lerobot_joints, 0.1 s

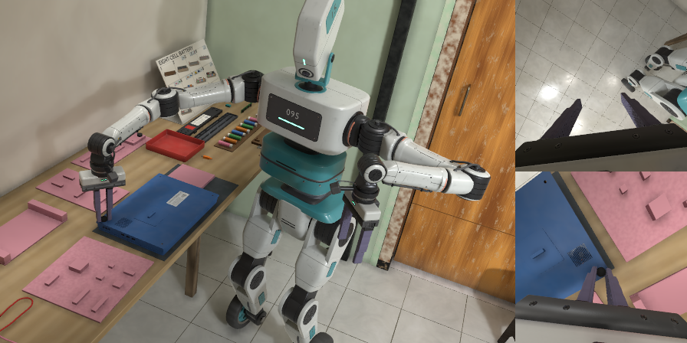R joints 80 33 -86 47 -95 83 -52, 612 -343 48, 0 0 -100, 91 -41 0, 21. L joints 83 89 -73 132 -83 97 9, 305 355 175, 0 -1 -100, -57 -82 1, 94. Torso joints 366. Base. Camera 1450 816 1094, -70 -50 -51, -63 77 12
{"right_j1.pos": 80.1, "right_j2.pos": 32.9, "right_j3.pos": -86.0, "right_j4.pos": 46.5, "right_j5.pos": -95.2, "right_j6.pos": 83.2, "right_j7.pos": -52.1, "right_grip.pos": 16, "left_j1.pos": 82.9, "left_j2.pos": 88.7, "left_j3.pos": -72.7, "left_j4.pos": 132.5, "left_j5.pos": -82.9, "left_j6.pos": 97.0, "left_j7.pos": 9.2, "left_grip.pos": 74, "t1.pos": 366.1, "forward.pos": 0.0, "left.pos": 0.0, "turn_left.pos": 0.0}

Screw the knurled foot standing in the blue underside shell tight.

{"right_j1.pos": 80.0, "right_j2.pos": 32.8, "right_j3.pos": -85.4, "right_j4.pos": 46.4, "right_j5.pos": -95.7, "right_j6.pos": 83.5, "right_j7.pos": -26.1, "right_grip.pos": 8, "left_j1.pos": 82.9, "left_j2.pos": 88.8, "left_j3.pos": -72.7, "left_j4.pos": 132.5, "left_j5.pos": -82.9, "left_j6.pos": 97.0, "left_j7.pos": 9.2, "left_grip.pos": 74, "t1.pos": 366.2, "forward.pos": 0.0, "left.pos": 0.0, "turn_left.pos": 0.0}
